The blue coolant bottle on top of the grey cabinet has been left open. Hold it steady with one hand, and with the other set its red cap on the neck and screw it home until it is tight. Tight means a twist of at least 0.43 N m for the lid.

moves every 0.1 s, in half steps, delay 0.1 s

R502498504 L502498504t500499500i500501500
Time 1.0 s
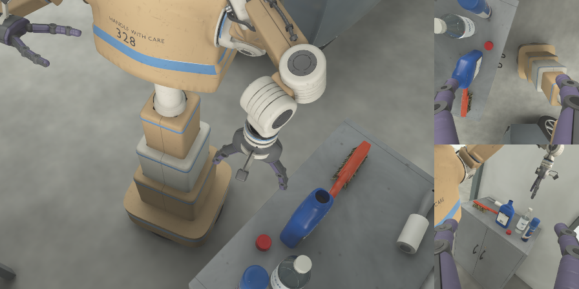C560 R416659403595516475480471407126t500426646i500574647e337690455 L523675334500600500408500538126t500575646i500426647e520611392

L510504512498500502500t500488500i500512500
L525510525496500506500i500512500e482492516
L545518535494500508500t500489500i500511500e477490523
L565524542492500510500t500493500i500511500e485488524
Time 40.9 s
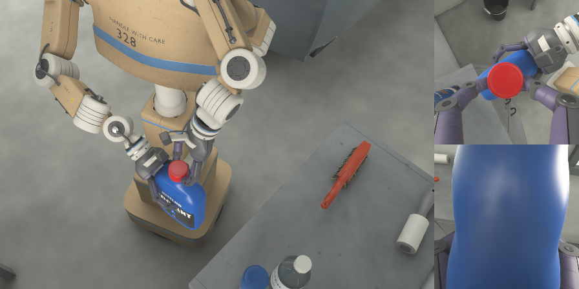C560 R486726341567550445439495421059t500457646i500533646e399698418 L486693344466593486462500593038t500526645i500472646e496611406

hold
R500498504500500500500t500528494i500460483
Rt500512499i500482496
Rt500499500i500501500
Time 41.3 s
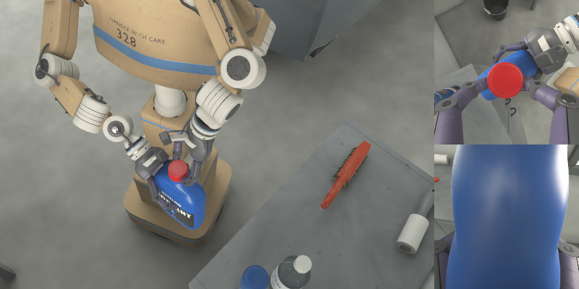C560 R486726341567550445439495421059t500457646i500533646e399699418 L486693344466593486462500593038t500526645i500472646e496611406

Rt500497500i500502500 L498494504
Rt500496500i500504500
Rt500489500i500515500
Rt500489500i500517500
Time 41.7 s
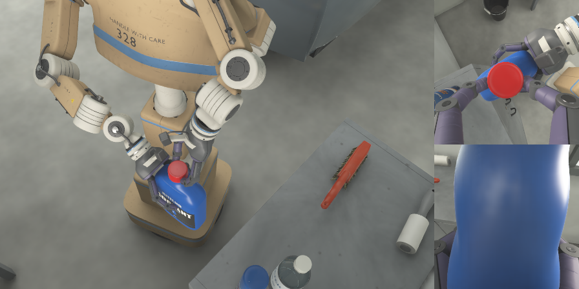C560 R486726341567550445439495421068t500453646i500537647e399699418 L486694344466593486462500593038t500526645i500472646e496612406

Rt500490500i500511500
Ri500503499
hold
Rt500500499i500499500
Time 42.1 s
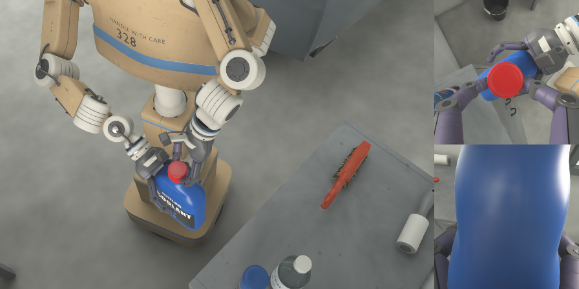C560 R486726341567550445439495421092t500441646i500550647e399698418 L486694344466593486462500593038t500526645i500472646e496612406

Rt500501499
Rt500502499
Rt500503500
hold
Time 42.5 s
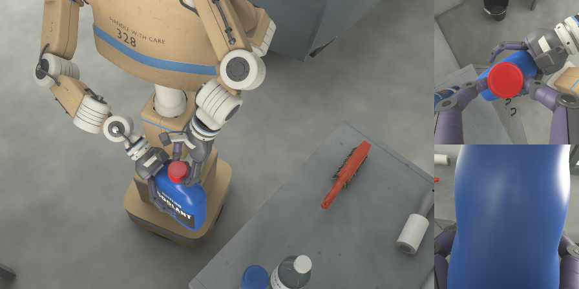C560 R486726341567550445439495421090t500443645i500549647e399698418 L486694344466593486462500593038t500526645i500472646e496612406

Rt500502501
Rt500502501
hold
hold
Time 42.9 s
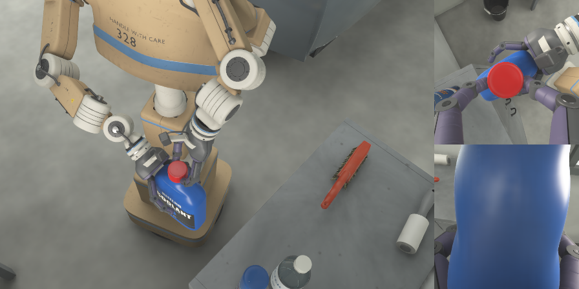C560 R486726341567550445439495421088t500445646i500549647e399698418 L486694344466593486462500593038t500526645i500472646e496612406

R486490516498498502500t500488500i500512500
R473482527t500479499i500517500
R459472537500500502500t500486499
R451462543t500498499
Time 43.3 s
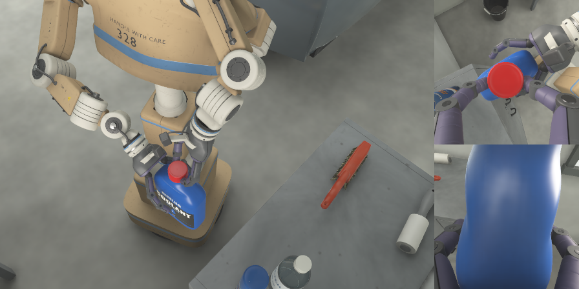C560 R483724344567550445440493421108t500434646i500559647e395699419 L486694344466593486463500593038t500527645i500472646e496612406

R441452550t500505500 L500490504
R437450554e436492510 L502486504
R443454550e442486508 L506478500
R451462545 L510472496
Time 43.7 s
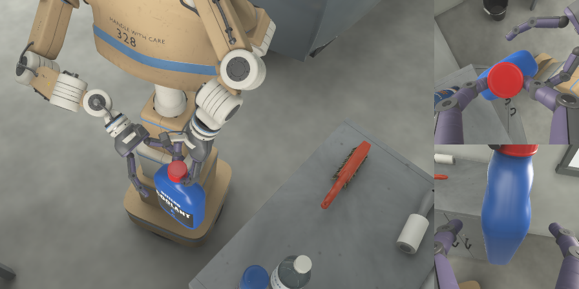C560 R470714354566550445439493421117t500433646i500566647e380699421 L486693344466593486463500593038t500527645i500472646e497611406

R461468535 L518466488498496500500
R473476523 L526458485498492500500
R488488514 L537460479500488500500
R496494508 L547466475500484500500
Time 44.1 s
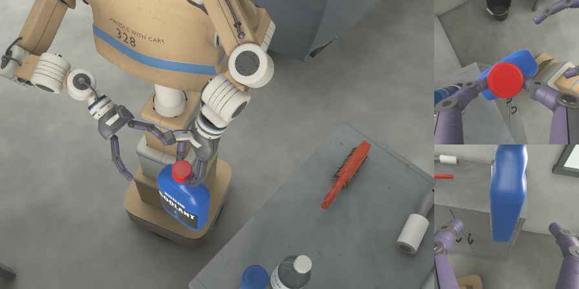C560 R463709360566551445439493421116t500433646i500566647e375697423 L490686340467593485459500591038t500527645i500472646e503609405

L559476474500478500500
L569484472500474500500
L577498476500468500500
L587508478498462500500e513510470
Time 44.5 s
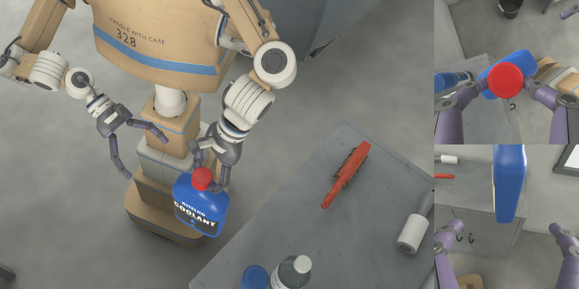C560 R463709360566551445439494421116t500433646i500566647e375697423 L504684333470593480444499583038t500527645i500472646e509609400

L590520488498458498500e507512472
L592532496500454498500e511510476
L592536506500452500500e515508480
L594538515500450500500e515508478
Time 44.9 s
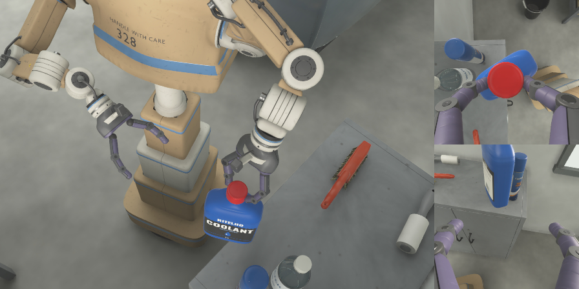C560 R463709360566551445439494421116t500433646i500566647e375697423 L524691330477593471421499561038t500527645i500472646e511610396

L592534518500450498500e515508480
L589532522500450498500e517508480
L587530524500450498500e519510478
L585528526500450498500e521512477
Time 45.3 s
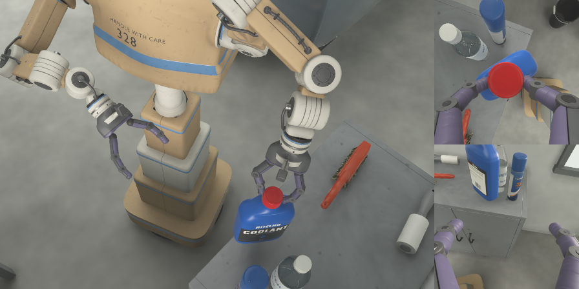C560 R463709361566551445439493421116t500433646i500566647e375697423 L545700332489593465404499527038t500527645i500472646e515612392

L581526524498452498500e523512477
L573526522498456498500e525514477
L562526518498462498500e523516475
L552522515498466500500e521518477
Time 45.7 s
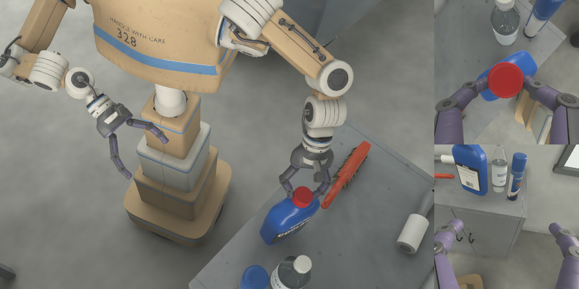C560 R463709361566551445439493421116t500433646i500566647e374697423 L562708336502593464400499493038t500527645i500472646e520614387

L540518513500472500500e517516478
L530514511500480498500e515516480
L520512509498486498500e510514484
L512508508498490500500e508512488
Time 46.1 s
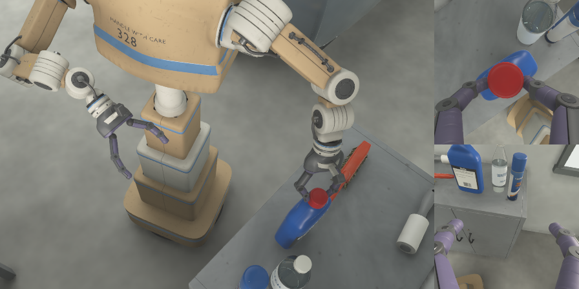C560 R463709360566551445439493421116t500433646i500566647e374697423 L571713338509593464403500475038t500527645i500472646e523617383

L504502506e506508492
L500496504e504506494
L498494504e502504496
Le500502498
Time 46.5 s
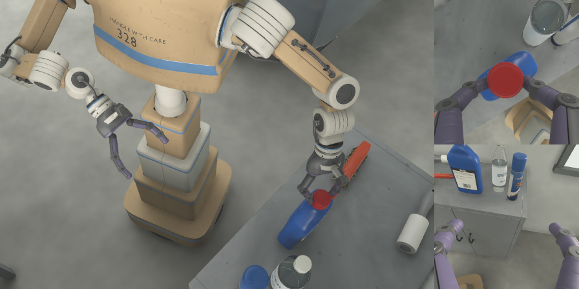C560 R463709361566551445439493421116t500433646i500566647e374697423 L573715338510593464404499472038t500527645i500472646e524618382

hold
hold
hold
hold
